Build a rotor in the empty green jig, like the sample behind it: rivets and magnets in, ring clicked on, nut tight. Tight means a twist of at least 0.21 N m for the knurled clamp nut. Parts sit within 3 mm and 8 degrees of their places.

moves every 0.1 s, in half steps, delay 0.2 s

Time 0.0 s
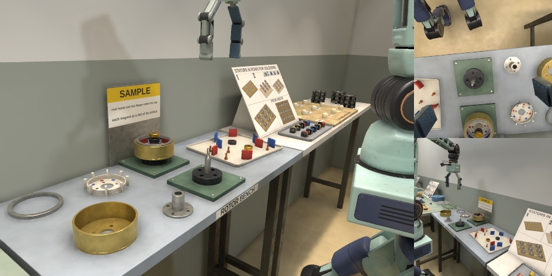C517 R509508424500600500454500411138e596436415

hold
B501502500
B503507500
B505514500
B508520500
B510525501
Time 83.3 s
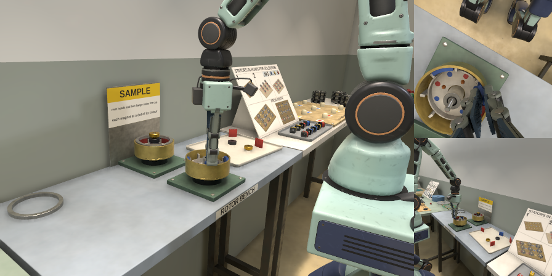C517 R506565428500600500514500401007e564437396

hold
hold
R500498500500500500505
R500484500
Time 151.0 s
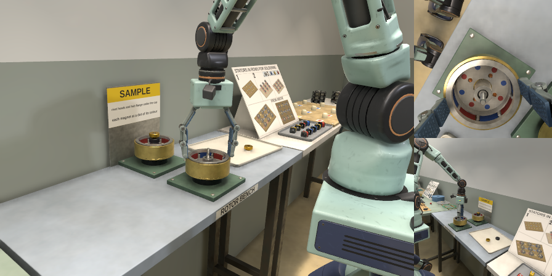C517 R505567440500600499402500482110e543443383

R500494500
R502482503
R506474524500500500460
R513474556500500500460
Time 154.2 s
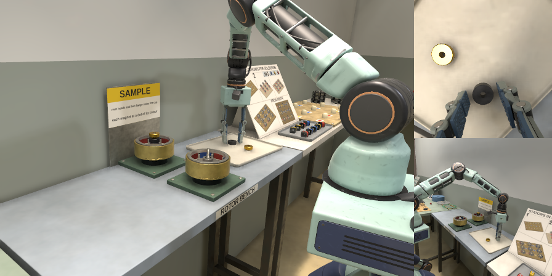C517 R528582523499600499402499481046e526476443

hold
hold
hold
hold
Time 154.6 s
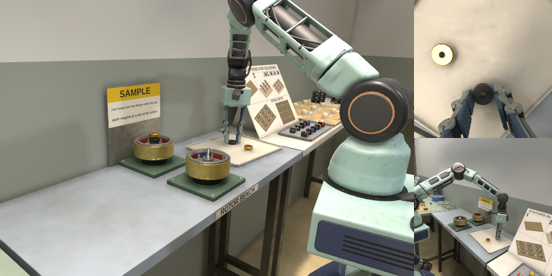C517 R528582523499600499402499481031e526476443

hold
R498486497
R496470486
R489456457
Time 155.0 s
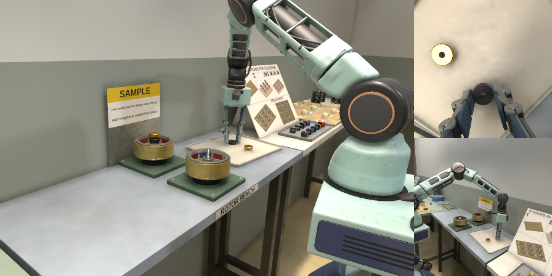C517 R528582523499600499402499481031e526476443

R481450424e492446429
R474452398
R469460384
R471464383
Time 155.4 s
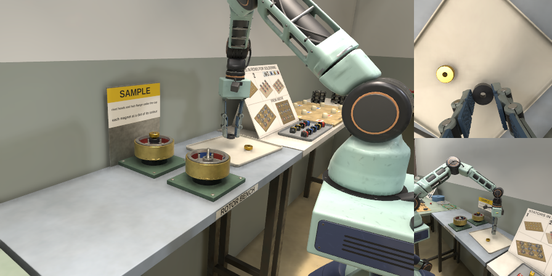C517 R525572512499600500402499481031e525468433

R468464378
R470466381e529454405
R470466381
R469466379
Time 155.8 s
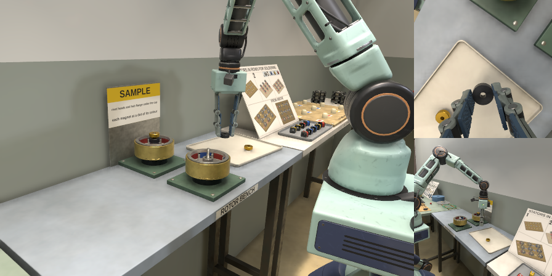C517 R517564486499600501402499481031e529454411

R469466379
R469466379
R469468384
R475480404e557480467
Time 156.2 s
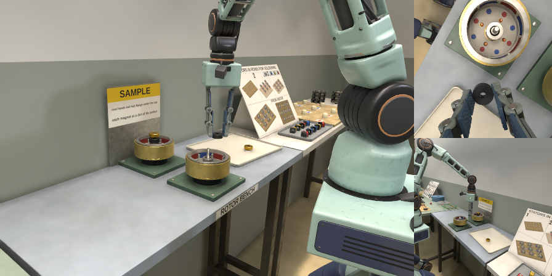C517 R510557460499600501402500481031e540444392

R481494427
R488508456
R496518483
R499514498
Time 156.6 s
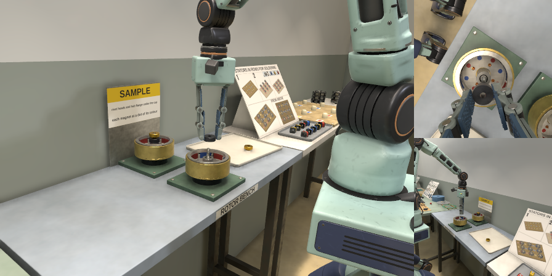C517 R505554441500600500402500480031e554439384

R500504500
hold
hold
R499506498499500498500
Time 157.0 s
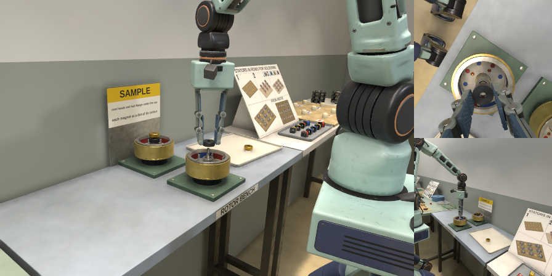C517 R505556440500600500402500481031e553439383

R499512498497500499500
R500518500
R500520500
R500522500
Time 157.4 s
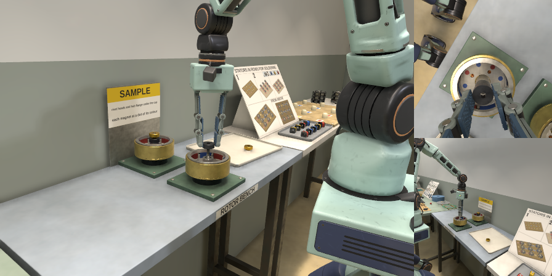C517 R505558440500600498402500481031e551440383

R500522500
R500520500
R500516500503500501500
R500510500
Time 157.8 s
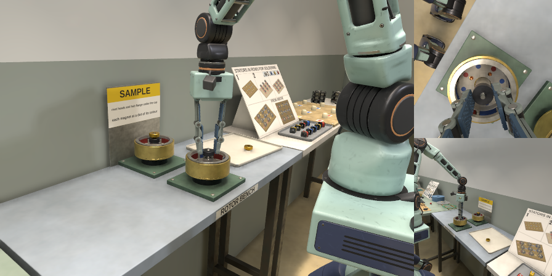C517 R505563440500600498402500481031e547441383

hold
hold
hold
R500500500500500500514
R500500500500500500511
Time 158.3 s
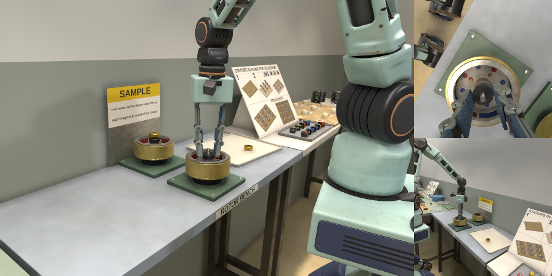C517 R505565440500600500402500481031e546442383

hold
hold
R500492500
R500480500
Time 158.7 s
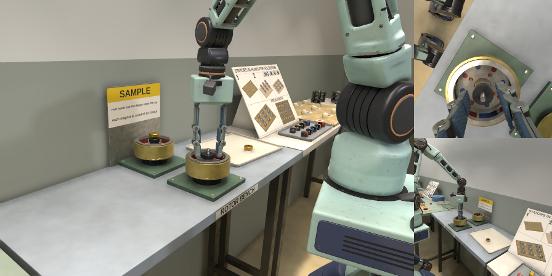C517 R505565440500600500402500481042e546442383

R503466508500496500500
R510458520500488500500
R522464545500474500505
R538482573499460498500
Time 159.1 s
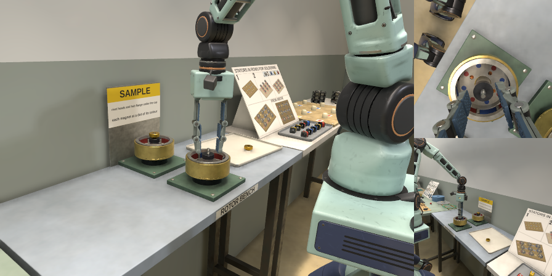C517 R505561440500600500402500480042e549440383

R547500594499448498500e472508537
R552514605500436500497e459514546
R552522605500428500500e459518558
R554526605502422499500e464522569
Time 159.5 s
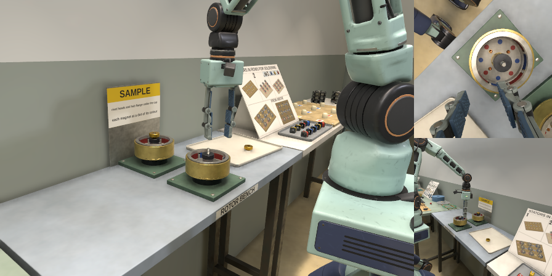C517 R513556455500600499412500453047e550440390

R553526604503420501500e474522574
R554526605503420501500e481526581
R554528605503424501500e486530585
R553530606503428501500
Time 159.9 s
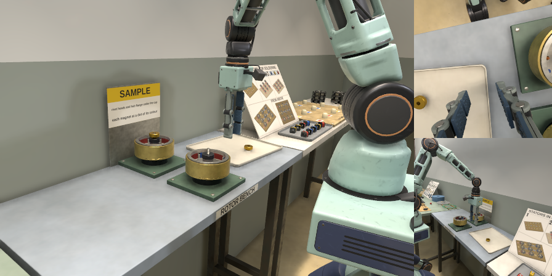C517 R524561477500600499451499413044e542445405

R549532597503438501500
R544540586503450501500
R529542560503466501500
R515536531502482499500
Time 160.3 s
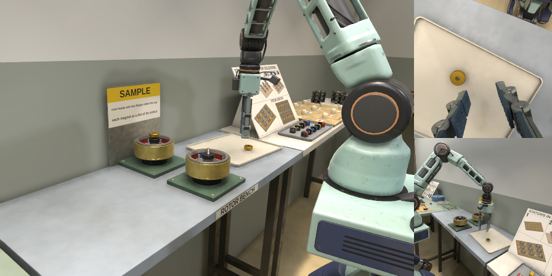C517 R536568499499600499502499400044e541452425

R504522509502492499500
R499510503503498501500
hold
hold
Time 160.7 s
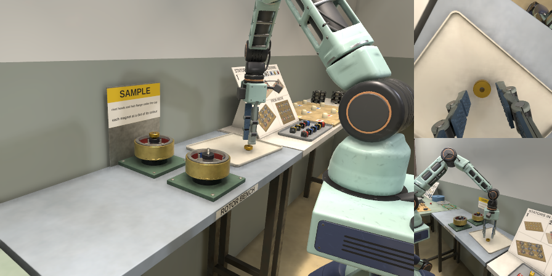C517 R541575507500600499519499402044e541458434

hold
R502514499
R502528499
R502528499
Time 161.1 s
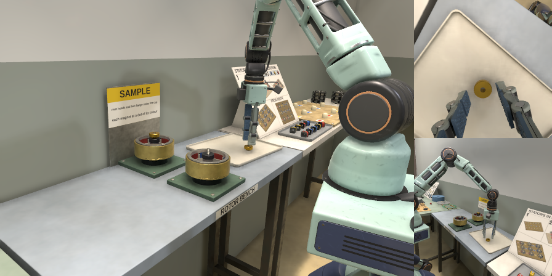C517 R541576508499600499519500402044e541457434

R502520499
R500510500
hold
R500500500
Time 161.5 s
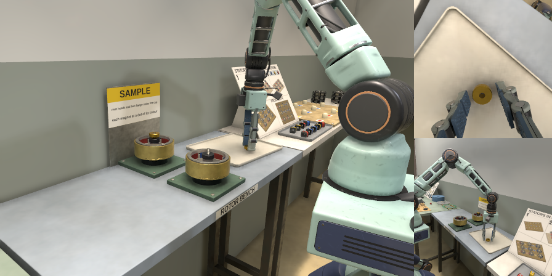C517 R541581507499600499519499402044e540459436

R500500500500500500474
hold
R500502500
hold
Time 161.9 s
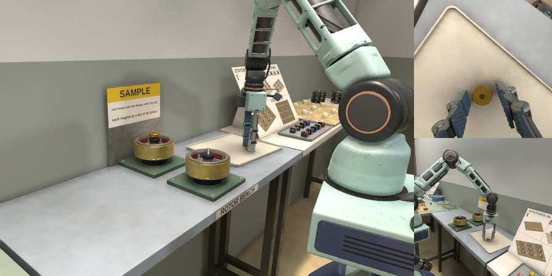C517 R541582507499600499519500402041e540459437

hold
hold
hold
hold
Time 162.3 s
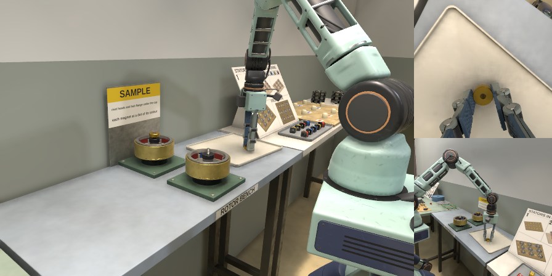C517 R541582507499600499519500402028e540460437

R499488498500496500500e496496491
R496474491500492500500
R484458468500478500500
R469448441500460500500
R458448418500444500500
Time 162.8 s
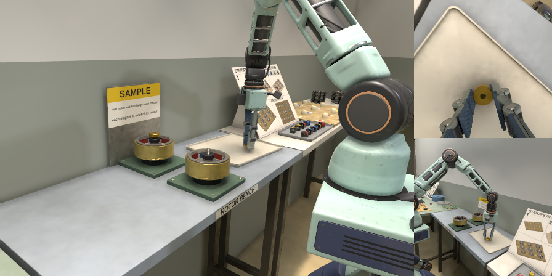C517 R541579506499600499522500402028e540458435

R452454405499430498500
R450460401499420498500
R450462401497414499500
R451462403497414499500
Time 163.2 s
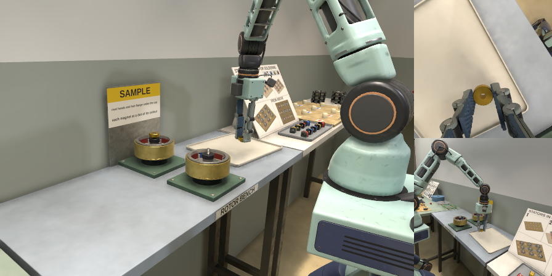C517 R532568490499600501558501419028e546447420

R449462404497414499500
R449462404497416499500
R450462401498416501500
R450466399498422501500
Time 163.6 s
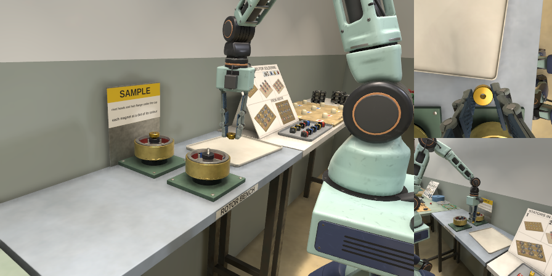C517 R521560469500600500596500471028e556440407

R451472403498434501500
R456486419497450499500
R470504443497470499500
R485518469498484501500
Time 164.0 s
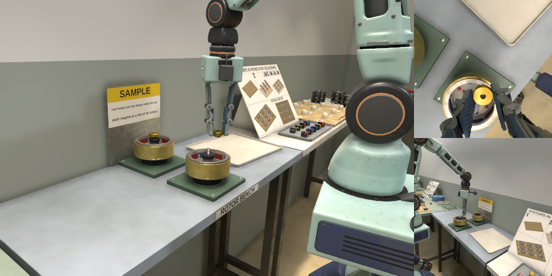C517 R508552446500600501594500533028e566437397

R494524487
R499516498500498500500
hold
hold
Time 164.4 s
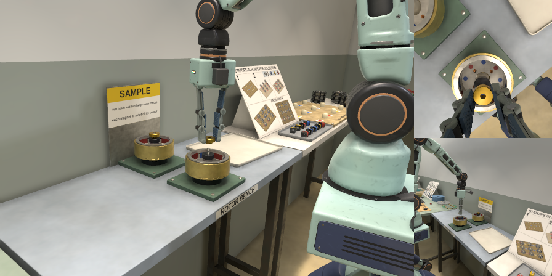C517 R505555440500600500590500544028e564437397

hold
R500508500
R500514500501500502500
R500516500
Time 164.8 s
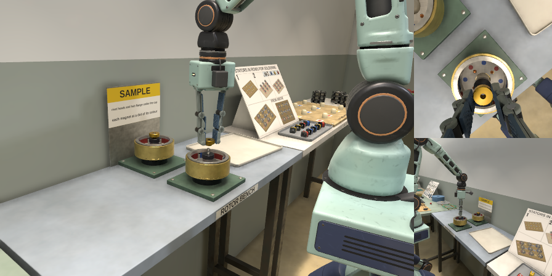C517 R505556440500600500590500544028e564437397

R500516500
R500514500
R500510500
R500504500499500498500
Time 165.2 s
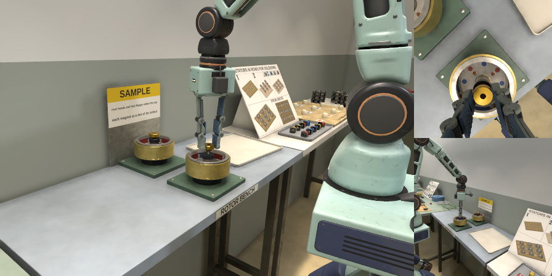C517 R505560440500600501590500544028e562437398

hold
hold
R500502500500550500500
R500502500500598500500
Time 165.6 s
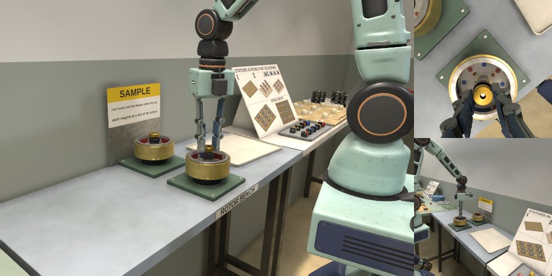C517 R505560440500600500590500544028e561438398

R500502500500616500500
R500502500500614500500
R500502500498614501500
R500502500498616501500e492500491
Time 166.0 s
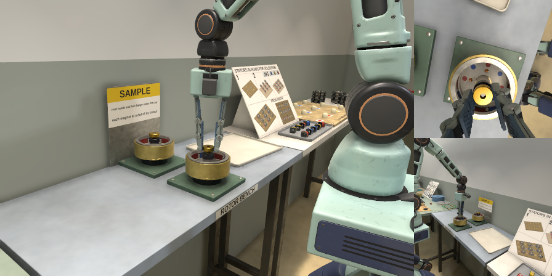C517 R505560440500600500597500477028e561438398

R500502500500616500500
R500502500500616500500
R500502500500616500500
R500502500500618500500
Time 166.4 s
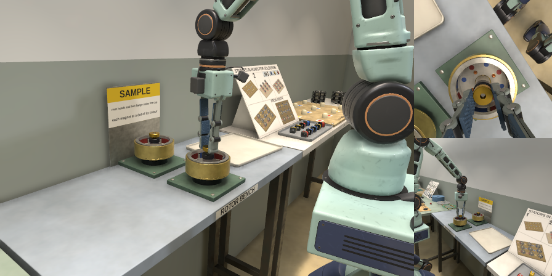C517 R505561440500600500536500407028e559438396

R500502500500616500500
R500502500500614500500
R500502500500616500500
R500502500500616500500
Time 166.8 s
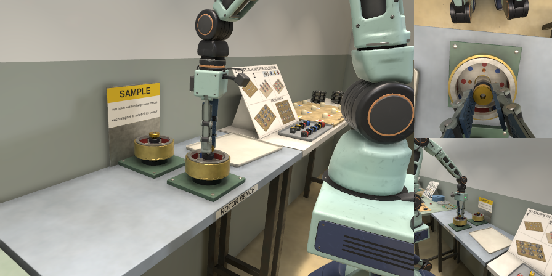C517 R505561440500600500461500408028e559438395

R500502500500616500500
R500502500500614500500
R500502500498614501500
R500502500498616501500
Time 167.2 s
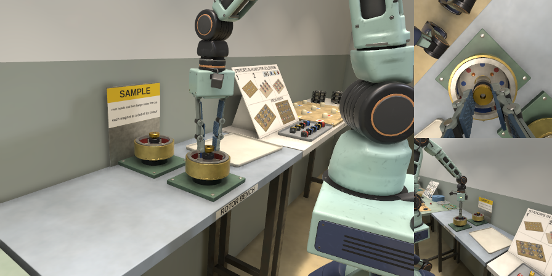C517 R505561440500600500404500471028e558438394

R500502500500614500500
R500502500500616500500e488502486
R500502500500618500500
R500502500500616500500
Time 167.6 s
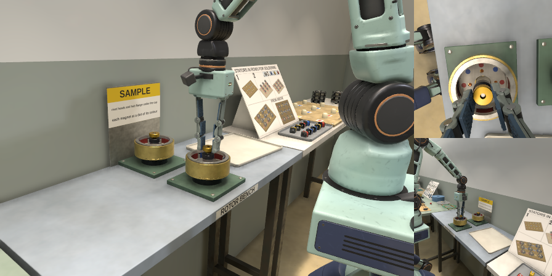C517 R505561440500600500416500555028e557438393

R500502500500614500500
R500502500500608500500
R500502500500566500500
R500502500500524500500
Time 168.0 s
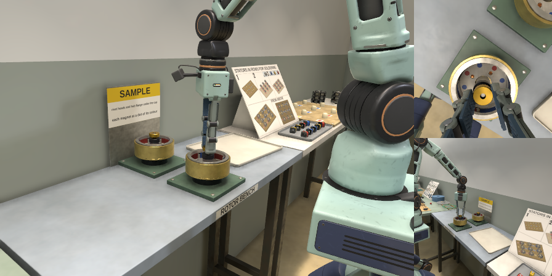C517 R505561440500600500488500599028e555438391

hold
hold
R500502500500498500515
R500502500500498500510
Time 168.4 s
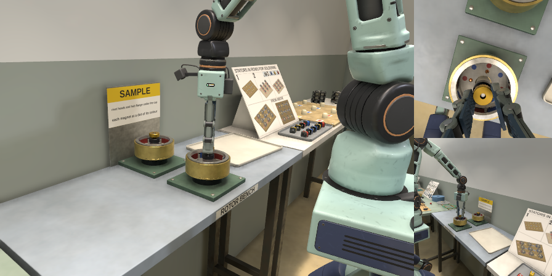C517 R505561440500600500508500600028e554438390

hold
hold
R500500500500492500500
R500500500500452500500
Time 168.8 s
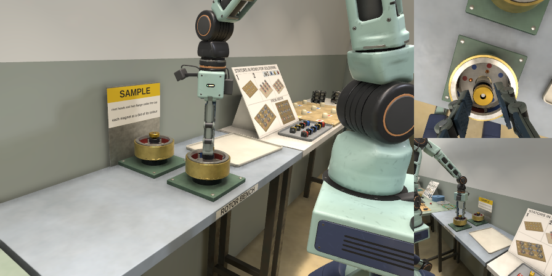C517 R505561440500600500507500600038e554439390

R500500500500408500500
R500500500500390500500
R500500500500386500500
R500500500500386500500
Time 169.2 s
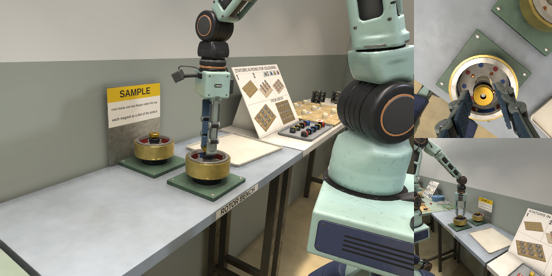C517 R505561440500600500461500592038e555438391

R500500500500384500500
R500500500500382500500
R500500500500384500500
R500500500500384500500
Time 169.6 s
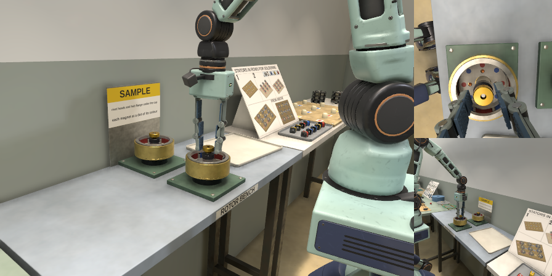C517 R505561440500600500405500530038e557438393

R500500500500386500500
R500498500500388500500
R500498500500384500500
R500500500500386500500
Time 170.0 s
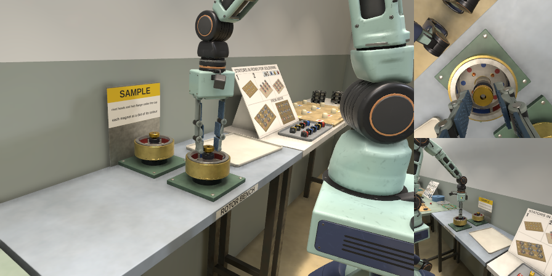C517 R505561440500600500416500446038e558438395

R500502500500384500500
R500500500500384500500
R500500500500384500500
R500500500500384500500
